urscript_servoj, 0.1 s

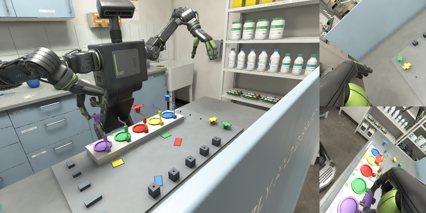R joints 87 78 -76 101 126 -84 -66, 386 -324 176, 2 2 -100, 0 100 2, 21, tips 15 22 124, 15 72 125, 7 45 62, -10 43 56, -22 42 51. L joints -7 129 28 123 103 -57 53, 415 257 300, 0 0 -100, -100 0 0, 96, tips 15 12 123, 21 -106 124, 4 -106 125, -13 -107 122, -28 -104 102. Torso joints 438. Base. Camera 961 -511 423, -70 59 -39, 66 75 -6
servoj([1.5171, 1.3636, -1.3321, 1.7634, 2.1976, -1.4691, -1.1544]) # right
rq_move(198) # right
set_thumb([0.015, 0.022, 0.124]) # right
set_index([0.015, 0.072, 0.125]) # right
set_middle([0.007, 0.045, 0.062]) # right
set_ring([-0.010, 0.043, 0.056]) # right
set_little([-0.022, 0.042, 0.051]) # right
servoj([-0.1229, 2.2562, 0.4870, 2.1444, 1.7995, -0.9954, 0.9245]) # left
rq_move(0) # left
set_thumb([0.015, 0.012, 0.123]) # left
set_index([0.021, -0.106, 0.124]) # left
set_middle([0.004, -0.106, 0.125]) # left
set_ring([-0.013, -0.107, 0.122]) # left
set_little([-0.028, -0.104, 0.102]) # left
set_torso([0.438])
set_base([0.000, 0.000, 0.0000])

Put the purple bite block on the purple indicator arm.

servoj([1.5050, 1.3706, -1.3355, 1.7721, 2.1943, -1.4533, -1.1653]) # right
rq_move(238) # right
set_thumb([0.016, 0.036, 0.121]) # right
set_index([0.017, 0.058, 0.122]) # right
set_ring([-0.010, 0.044, 0.055]) # right
set_little([-0.021, 0.042, 0.051]) # right
